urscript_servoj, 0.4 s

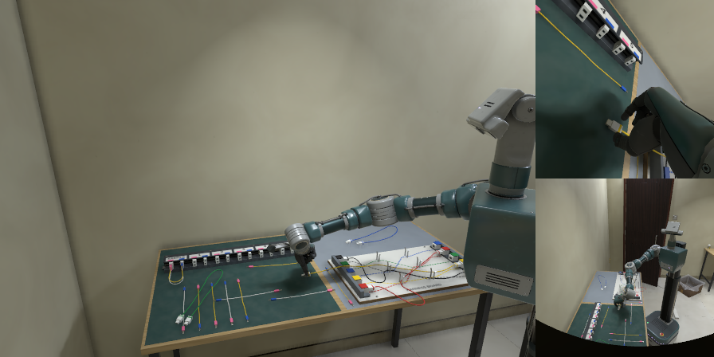R joints 71 8 -87 57 42 -105 101, 621 -69 32, -24 -15 -96, 54 -84 0, 13, tips 16 27 124, 15 67 125, 7 43 74, -10 40 66, -21 39 60. Torso joints 696. Base. Camera 89 929 745, 55 -78 -29, -82 -57 -2
servoj([1.2327, 0.1326, -1.5118, 1.0016, 0.7325, -1.8372, 1.7626])
rq_move(221)
set_thumb([0.016, 0.027, 0.124])
set_index([0.015, 0.067, 0.125])
set_middle([0.007, 0.043, 0.074])
set_ring([-0.010, 0.040, 0.066])
set_little([-0.021, 0.039, 0.060])
set_torso([0.696])
set_base([0.000, 0.000, 0.0000])

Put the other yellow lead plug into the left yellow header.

servoj([1.2104, 0.1339, -1.5168, 0.9961, 0.7174, -1.8167, 1.7730])
set_middle([0.006, 0.044, 0.073])
set_little([-0.021, 0.039, 0.059])
set_base([0.000, 0.000, -0.0004])
